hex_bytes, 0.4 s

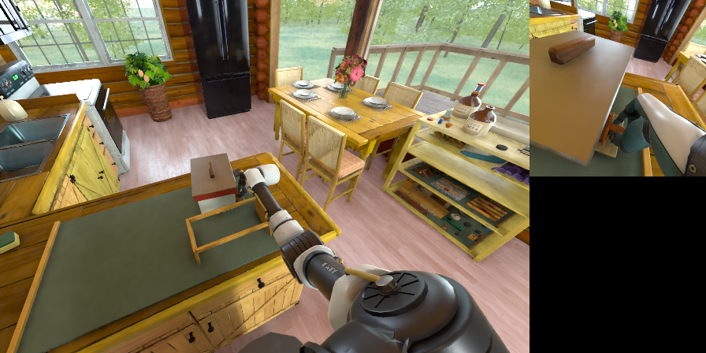R -107 639 635, -40 91 -8, -26 -2 97, 3, tips 15 34 124, 16 58 126, 7 45 63, -10 43 56, -22 41 51. Base. Head -36 40. Camera 1518, 0 65 76, 100 0 0

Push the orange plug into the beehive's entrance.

80D7FE802800800800FFF8008008008057F27F5800800800800800800800800800800800800800800
